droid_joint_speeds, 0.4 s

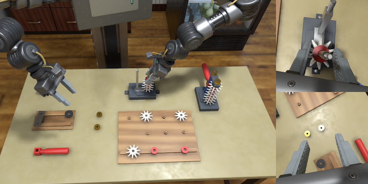R joints 110 60 -105 125 -56 6 -83, 485 -262 999, 25 43 -87, 87 -50 0, 47. L joints 96 31 -115 124 -41 4 -113, 379 84 875, -19 -46 -86, -93 38 0, 39. Torso joints 706. Base. Camera 1020 -176 1672, -57 19 -80, 29 96 2

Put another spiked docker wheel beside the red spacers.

[0.00, 0.00, 0.00, 0.00, 0.00, 0.00, 0.00, 0.57, 0.34, 0.05, 0.21, 0.12, -0.13, 0.30, 0.33, 0.37, 0.000, 0.000, 0.000, 0.000]
